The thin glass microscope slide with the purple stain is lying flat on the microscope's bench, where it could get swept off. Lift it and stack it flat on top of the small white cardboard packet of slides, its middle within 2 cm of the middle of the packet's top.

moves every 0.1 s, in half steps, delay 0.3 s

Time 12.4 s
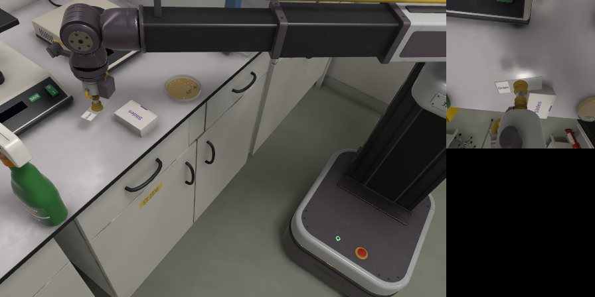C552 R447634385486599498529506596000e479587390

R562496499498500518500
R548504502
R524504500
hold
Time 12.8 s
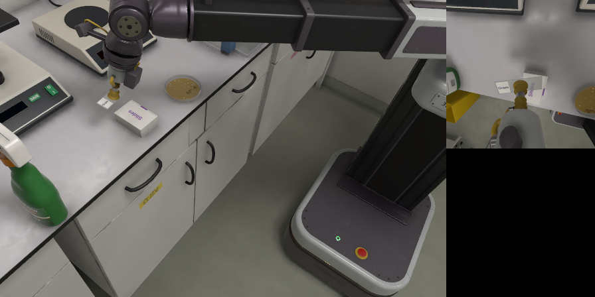C552 R460630386467594495527514595000e501586392

hold
hold
R504510502500500492500
R506520502502500484500
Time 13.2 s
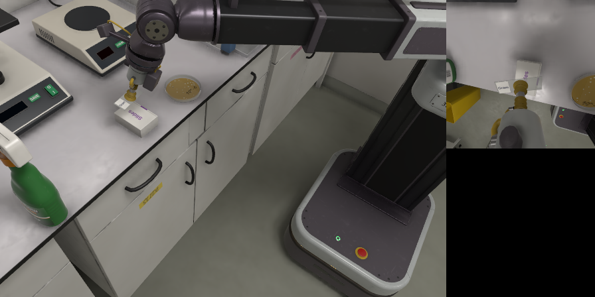C552 R463630386467594495526515595000e504586392

R506526502504500476500
R506526502506500472500
R506526504504500472500
R504524502504500476500
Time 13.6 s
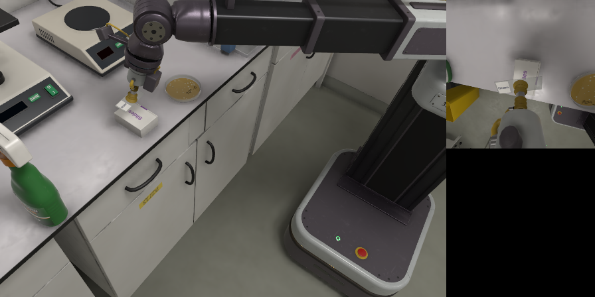C552 R464633386474596496527512595000e500588391

R504520502504500480500
R502518500502500484500
R500516500500500490500
R500516500500500494500
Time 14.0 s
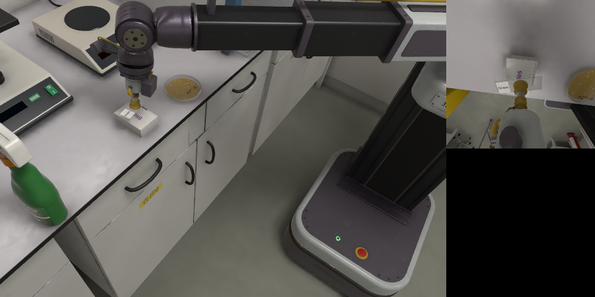C552 R465638386493600499529503596000e493591390

R500516500
R500514500
hold
hold
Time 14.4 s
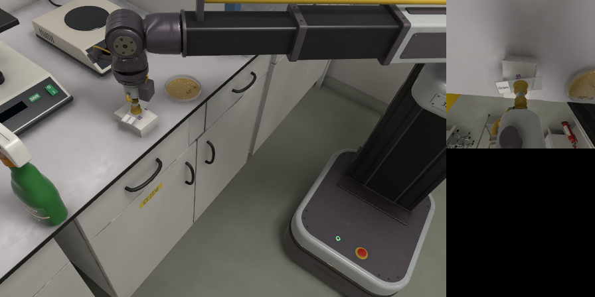C552 R465642386500600499529501596000e490594390

R500504500500500500530
hold
R500502500
R500498500
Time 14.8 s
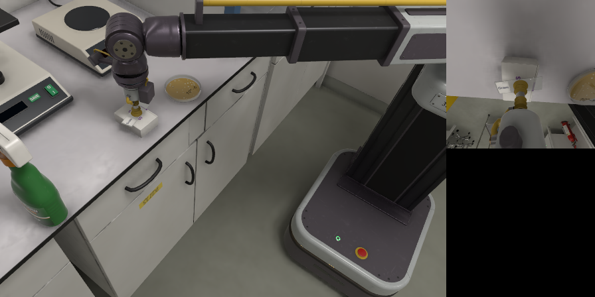C552 R465643386500600499529501596000e490595390

R502482500500500504500
R504464500500500508500
R508446502498500518500
R514434502496500528500
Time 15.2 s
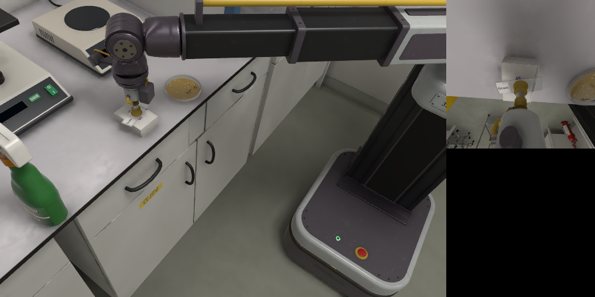C552 R465642386499600499529501596040e491593390

R524434504496500532500
R530438504496500532500
R532450504496500526500
R528462504498500518500
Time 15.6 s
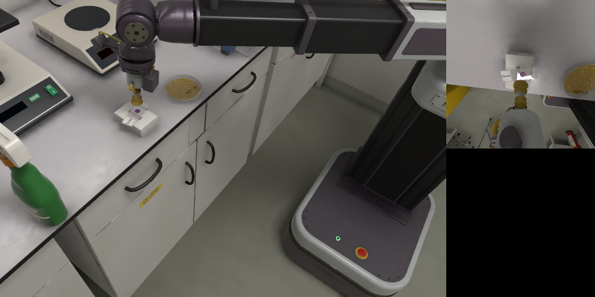C552 R468629387481598498528508596040e502583392

R516480502498500510500
hold
R500498500
hold
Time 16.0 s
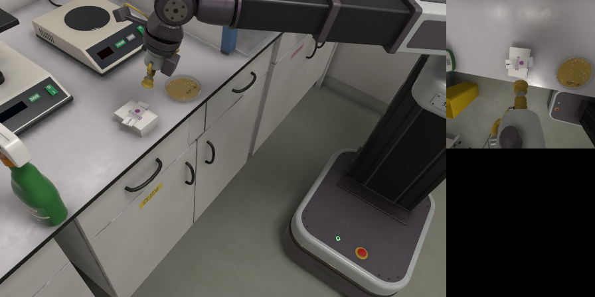C552 R474621388468595496527513595040e514578393

hold
hold
hold
hold
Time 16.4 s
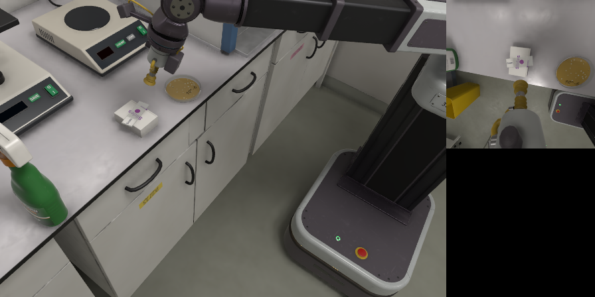C552 R474620388467594495527514595040e514577394

hold
hold
hold
hold
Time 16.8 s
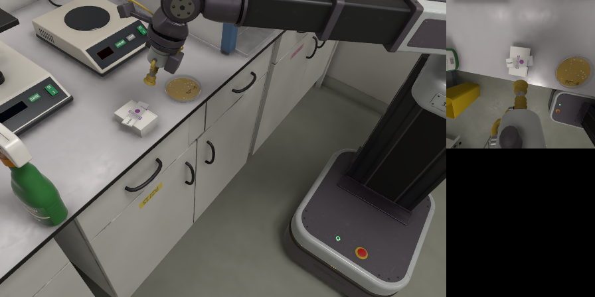C552 R474620388467594495527514595040e514577394

hold
hold
hold
hold
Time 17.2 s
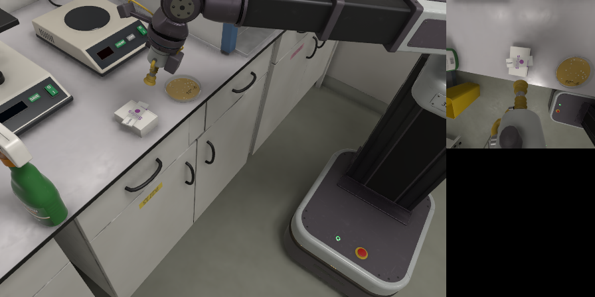C552 R474620388467594495527514595040e514577394

done
